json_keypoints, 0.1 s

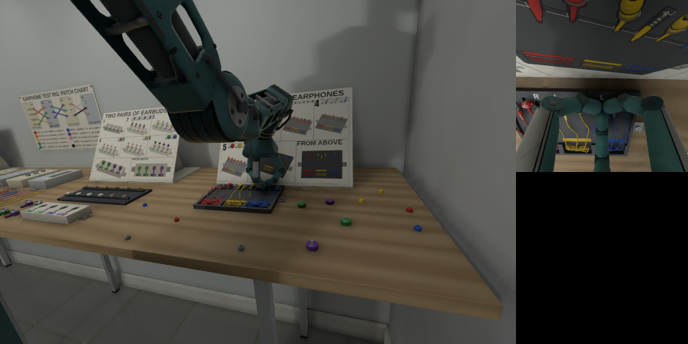R 339 436 15, -1 1 -100, 48 -88 -1, 5, tips 0 -10 136, 10 6 136, -10 6 137. Base. Camera 195 -172 255, 20 93 -30, 97 -24 -10
{"arm": {"points": [339.3, 435.3, 134.8, 332.6, 446.9, 14.9, 344.7, 424.9, 14.7], "thumb": [0.0, -10.0, 136.1], "index": [9.8, 5.7, 135.9], "middle": [-9.7, 5.6, 136.5]}, "base": [0.0, 0.0, 0.000]}

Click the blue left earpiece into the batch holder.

{"arm": {"points": [339.2, 435.2, 134.7, 333.7, 444.6, 14.8, 343.4, 427.0, 14.7], "thumb": [0.0, -7.2, 136.2], "index": [5.8, 3.7, 135.9], "middle": [-7.7, 4.6, 136.5]}}
